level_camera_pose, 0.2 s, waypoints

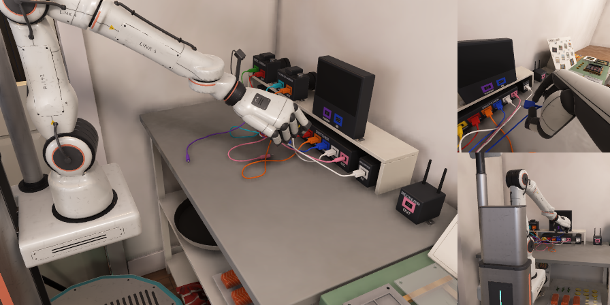R 164 503 960, 42 82 38, 79 -12 -60, 4, tips 25 49 155, 26 85 157, 9 64 89, -15 61 80, -31 59 73. Base. Camera 1504, 0 51 86, 100 1 0
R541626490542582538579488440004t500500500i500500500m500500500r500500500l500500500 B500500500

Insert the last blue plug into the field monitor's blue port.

R546625493547583530564492423000t503529483i505472481m500499501r499500500l501500500
